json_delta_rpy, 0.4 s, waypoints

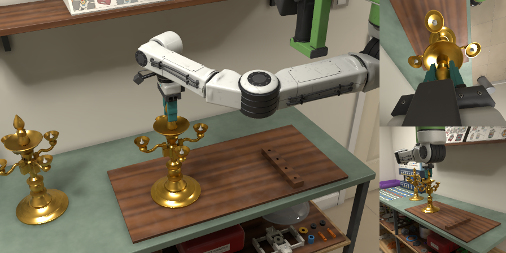R 653 504 329, 0 0 -100, -100 5 0, 33. Base. Camera -475 847 1035, 79 -28 -54, -36 -93 -4

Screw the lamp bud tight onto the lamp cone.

{"arm": {"position": {"x": 0.2, "y": 0.2, "z": -0.4}, "rotation": {"roll": 0.0, "pitch": 0.0, "yaw": -0.5}, "grip": 0.47}}
